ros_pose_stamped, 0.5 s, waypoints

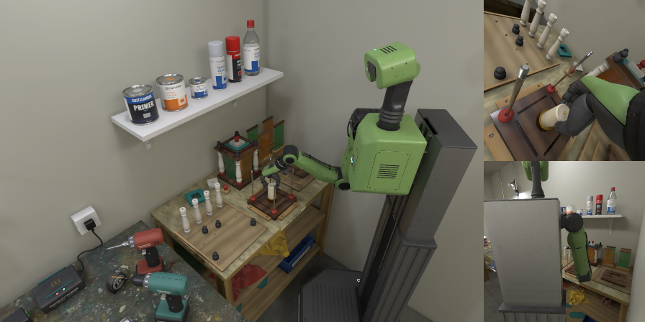R 431 -230 113, -11 -7 -99, 97 -20 -10, 32, tips 15 21 124, 24 69 125, 7 68 125, -10 38 59. Base. Camera 337 881 1067, 17 -79 -58, -98 -17 -5
pose: {position: {x: 0.4308, y: -0.2297, z: 0.1128}, orientation: {x: -0.773, y: -0.631, z: 0.065, w: 0.010}}
gripper: {position: 0.0325}
thumb: {thumb_x: 0.0151, thumb_y: 0.0214, thumb_z: 0.1242}
index: {index_x: 0.0238, index_y: 0.0694, index_z: 0.1252}
middle: {middle_x: 0.0067, middle_y: 0.0683, middle_z: 0.1249}
ring: {ring_x: -0.0100, ring_y: 0.0381, ring_z: 0.0590}
base: {forward: 0.0000, left: 0.0000, turn_left: 0.000}

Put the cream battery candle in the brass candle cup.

pose: {position: {x: 0.4308, y: -0.2299, z: 0.1117}, orientation: {x: -0.773, y: -0.631, z: 0.065, w: 0.011}}
gripper: {position: 0.0371}
thumb: {thumb_x: 0.0149, thumb_y: 0.0183, thumb_z: 0.1245}
index: {index_x: 0.0237, index_y: 0.0724, index_z: 0.1251}
middle: {middle_x: 0.0067, middle_y: 0.0714, middle_z: 0.1249}
ring: {ring_x: -0.0100, ring_y: 0.0384, ring_z: 0.0595}
